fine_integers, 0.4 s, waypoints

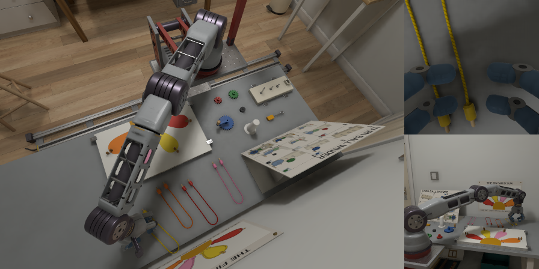R 926 -549 26, 26 5 -96, 20 -98 0, 28, tips 18 -22 130, 18 22 130, -18 22 130, -18 -23 130. Base. Camera 891 -365 790, -27 22 -94, 42 90 9
92584,-54930,2576,-30727,-3172,-4174,2799,1842,-2186,13025,1842,2214,13040,-1842,2214,13040,-1842,-2262,13037,0,0,0

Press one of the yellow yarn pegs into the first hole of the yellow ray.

92024,-54584,2106,-30651,-3294,-4103,2123,1842,-1995,13028,1842,1904,13138,-1842,1904,13138,-1842,-1922,13136,-4,3,0
